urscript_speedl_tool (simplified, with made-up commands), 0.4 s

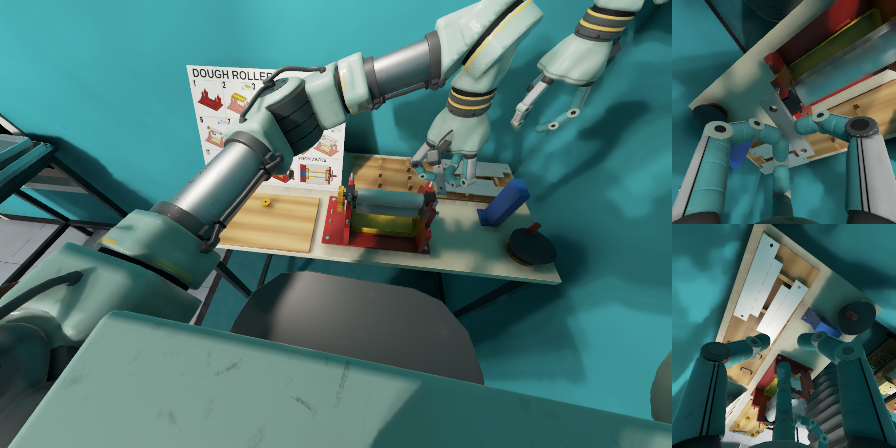R 418 278 459, 0 100 0, -12 0 -99, 36, tips 0 -26 147, 23 13 146, -23 13 147. L 219 331 336, 13 99 -3, -97 14 19, 12, tips 0 21 133, 6 -8 129, -7 -8 129. Base. Camera 510, 0 83 56, 100 0 0

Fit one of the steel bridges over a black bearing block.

right: speedl(in_tool([-0.001, 0.000, 0.000, 0.00, 0.00, 0.00]), a=5)
right: rq_move(189)
right: set_thumb([0.000, 0.000, 0.000])
right: set_index([0.000, 0.000, 0.000])
right: set_middle([0.000, 0.000, 0.000])
left: speedl(in_tool([-0.001, 0.002, 0.042, -0.01, 0.00, -0.01]), a=5)
left: rq_move(255)
left: set_thumb([0.000, 0.000, 0.000])
left: set_index([0.000, 0.000, 0.000])
left: set_middle([0.000, 0.000, 0.000])
set_base([0.000, 0.000, 0.000])
